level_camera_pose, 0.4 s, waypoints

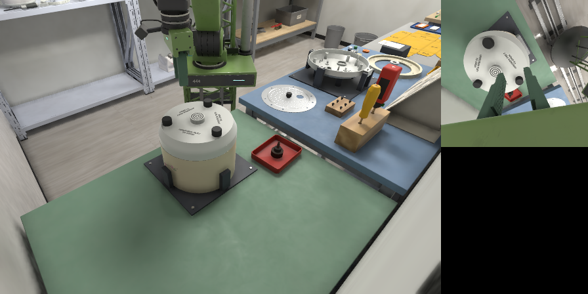R -101 323 635, 0 100 0, -35 0 94, 36. Base. Camera 585, 0 66 75, 100 0 0
R475581409500600500465500594036 B500500500

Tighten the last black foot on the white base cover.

R480576419500600500415500553036 B500500499
